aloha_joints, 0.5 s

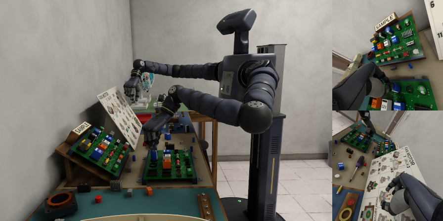R joints 89 54 -79 90 105 -66 -26, 580 -220 192, 0 0 -100, 50 86 0, 16, tips 15 25 124, 15 68 125, 6 44 74, -10 40 66, -21 39 60. L joints 59 55 -63 120 38 -91 76, 526 254 84, 1 0 -100, -94 -34 -1, 0, tips 15 -40 125, 17 -51 125, 7 -44 71, -10 -40 63, -21 -39 57. Torso joints 634. Base. Camera 594 1065 401, -15 -97 -21, -99 16 -3
[1.021, 0.962, -1.099, 2.092, 0.668, -1.583, 1.329, 0.00, 0.015, -0.040, 0.125, 0.017, -0.051, 0.125, 0.007, -0.044, 0.071, -0.010, -0.040, 0.063, -0.021, -0.039, 0.057, 1.553, 0.941, -1.384, 1.567, 1.833, -1.152, -0.457, 0.17, 0.015, 0.025, 0.124, 0.015, 0.068, 0.125, 0.006, 0.044, 0.074, -0.010, 0.040, 0.066, -0.021, 0.039, 0.060, 0.634, 0.000, 0.000, 0.000]

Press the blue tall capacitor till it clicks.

[1.010, 0.961, -1.104, 2.089, 0.656, -1.573, 1.333, 0.00, 0.015, -0.045, 0.123, 0.018, -0.046, 0.124, 0.007, -0.044, 0.069, -0.010, -0.040, 0.061, -0.021, -0.040, 0.056, 1.553, 0.940, -1.384, 1.566, 1.833, -1.152, -0.457, 0.17, 0.016, 0.025, 0.124, 0.015, 0.068, 0.125, 0.006, 0.044, 0.074, -0.010, 0.040, 0.066, -0.021, 0.039, 0.060, 0.634, 0.000, 0.000, 0.000]
